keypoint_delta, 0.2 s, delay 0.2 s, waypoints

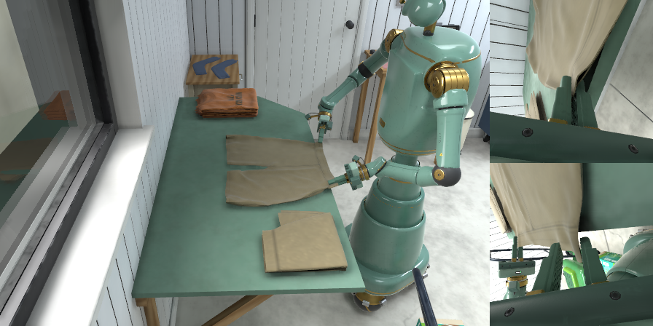R 371 1015 1727, -22 59 -77, 6 80 60, 23. L 366 1016 1384, -93 37 -3, 37 93 2, 3. Base. Camera 1039, 0 55 83, 100 0 0

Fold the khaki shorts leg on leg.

R500499501500496496501506504 L500499499499496501502505501 B500500500
